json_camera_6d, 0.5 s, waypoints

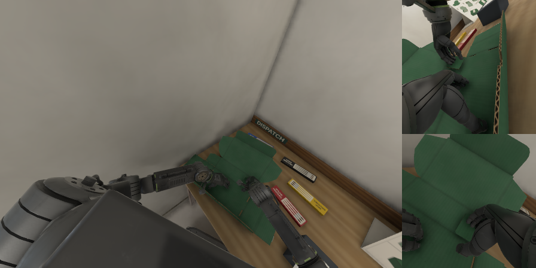R 234 272 705, -24 57 79, 63 -52 57, 46, tips 12 10 105, 18 68 105, 4 69 105, -10 69 102, -23 71 92. L 95 290 731, 3 67 75, -100 6 -1, 81, tips 14 7 102, 18 -89 104, 3 -90 105, -11 -90 102, -24 -88 86. Base. Head 24 49. Camera 758, 0 -65 -76
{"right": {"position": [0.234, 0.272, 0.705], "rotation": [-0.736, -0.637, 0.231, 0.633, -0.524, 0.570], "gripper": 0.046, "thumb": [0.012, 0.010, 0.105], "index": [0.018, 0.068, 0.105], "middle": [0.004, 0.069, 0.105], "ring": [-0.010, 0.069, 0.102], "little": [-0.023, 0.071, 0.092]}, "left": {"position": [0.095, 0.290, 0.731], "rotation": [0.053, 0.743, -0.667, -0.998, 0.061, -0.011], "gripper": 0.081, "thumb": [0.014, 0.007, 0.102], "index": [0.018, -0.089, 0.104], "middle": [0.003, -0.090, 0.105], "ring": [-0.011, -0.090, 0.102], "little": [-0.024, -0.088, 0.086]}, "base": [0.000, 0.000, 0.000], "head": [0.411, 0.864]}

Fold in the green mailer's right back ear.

{"right": {"position": [0.243, 0.273, 0.673], "rotation": [-0.749, -0.625, 0.220, 0.601, -0.501, 0.623], "gripper": 0.046, "thumb": [0.012, 0.010, 0.105], "index": [0.018, 0.069, 0.106], "middle": [0.003, 0.069, 0.105], "ring": [-0.010, 0.069, 0.102], "little": [-0.023, 0.071, 0.092]}, "left": {"position": [0.093, 0.294, 0.736], "rotation": [0.052, 0.739, -0.671, -0.998, 0.050, -0.023], "gripper": 0.069, "thumb": [0.016, 0.007, 0.102], "index": [0.018, -0.089, 0.104], "middle": [0.003, -0.083, 0.107], "ring": [-0.011, -0.090, 0.102], "little": [-0.024, -0.088, 0.086]}, "base": [0.000, 0.000, 0.000], "head": [0.411, 0.864]}
